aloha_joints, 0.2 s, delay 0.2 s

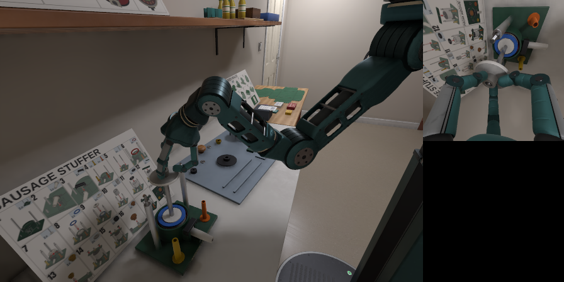R joints -41 41 94 -36 -94 -118, 559 336 1093, 31 30 -90, -86 50 -13, 25, tips 0 -21 153, 16 9 136, -20 11 159. Torso joints 729. Base. Camera 238 673 1414, 42 -77 -47, -89 -46 -5
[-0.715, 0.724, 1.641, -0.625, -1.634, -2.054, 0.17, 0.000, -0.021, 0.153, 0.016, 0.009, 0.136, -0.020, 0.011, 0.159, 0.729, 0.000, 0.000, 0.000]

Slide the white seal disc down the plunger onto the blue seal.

[-0.723, 0.620, 1.526, -0.649, -1.491, -1.901, 0.07, 0.000, -0.013, 0.149, 0.016, 0.009, 0.136, -0.007, 0.004, 0.154, 0.729, 0.000, 0.000, 0.000]
